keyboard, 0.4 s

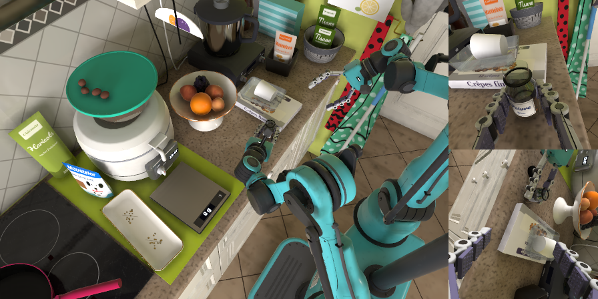R 321 804 734, -71 70 -3, -67 -67 33, 97. L 149 909 669, 36 37 85, 92 0 -39, 40. Camera 1848, -1 84 54, 100 2 0

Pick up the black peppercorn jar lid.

R> a33 f1 s22 i22 q24 l7 x7 L> a28 r35 s24 q4 j4 x9
